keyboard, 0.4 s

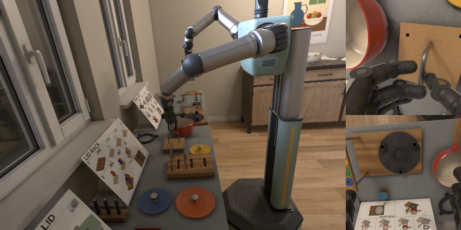R 103 310 1513, 0 100 0, -9 0 -100, 126, tips 0 -75 145, 23 74 147, 0 74 147, -23 74 147. L -60 559 1144, 4 94 35, -8 35 -93, 2, tips 0 38 145, 23 7 134, 0 18 119, -23 7 135. Base. Camera 686, -4 37 93, 99 11 0

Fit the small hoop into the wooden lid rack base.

L> d1 f18 w1 x1
